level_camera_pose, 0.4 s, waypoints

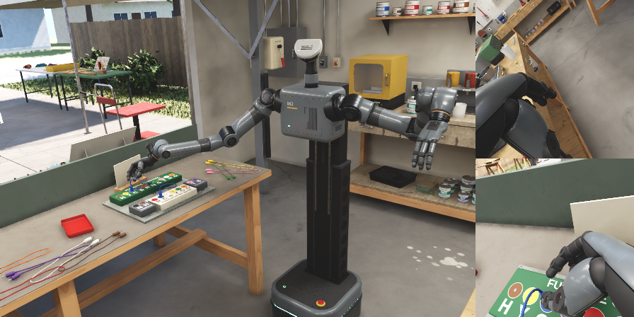R -583 776 1993, -33 67 -66, -81 15 56, 9, tips 17 29 123, 25 65 125, 6 44 75, -13 40 66. L 615 520 1368, 0 100 0, 67 0 74, 96, tips 17 13 122, 29 -106 123, 6 -107 125, -18 -107 121. Base. Camera 879, -2 33 94, 100 6 0
R354694748467567434419515556009t500500500i500500500m500500500r500500500 L654630592500600500567500574096t500500500i500500500m500500500r500500500 B500500500

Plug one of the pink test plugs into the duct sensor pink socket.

R371684764471579446407490535009
